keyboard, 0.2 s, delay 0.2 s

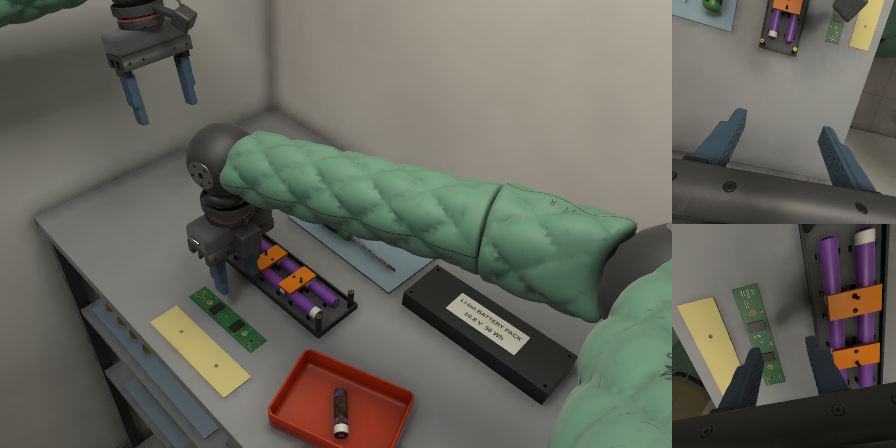R -121 634 590, 0 100 1, 69 -1 72, 44. L -237 470 778, 15 98 -14, -69 0 -72, 74. Base. Camera 698, 2 67 74, 100 -4 0

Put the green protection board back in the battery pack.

R> a1 f2 s3
